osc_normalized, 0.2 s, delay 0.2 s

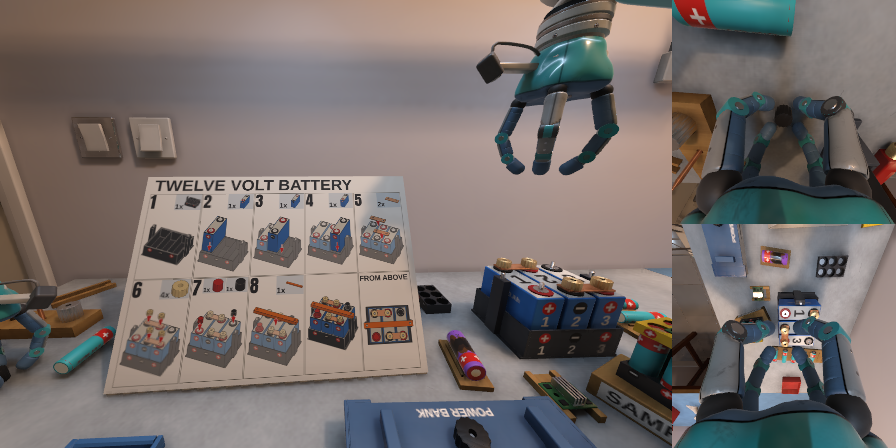R 350 -377 284, 0 0 -100, 46 -89 1, 31, tips 0 -22 123, 22 0 123, 0 22 123, -23 0 123. L 546 312 17, 0 0 -100, -85 -53 -1, 31, tips 0 23 123, 23 0 123, 0 -22 123, -23 0 123. Base. Head -20 14. Camera 165 -32 281, 91 -33 -25, -34 -94 0

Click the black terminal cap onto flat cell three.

[0.000, 0.000, 0.000, 0.000, 0.000, 0.000, 0.51, 0.000, 0.000, 0.000, 0.000, 0.000, 0.000, 0.000, 0.000, 0.000, 0.000, 0.000, 0.000, 0.000, 0.000, 0.000, 0.000, 0.000, 0.000, 0.83, 0.000, -0.014, -0.012, -0.027, 0.000, -0.018, 0.000, 0.027, -0.018, 0.024, 0.000, -0.018, 0.000, 0.000, 0.000, 0.000, 0.000]
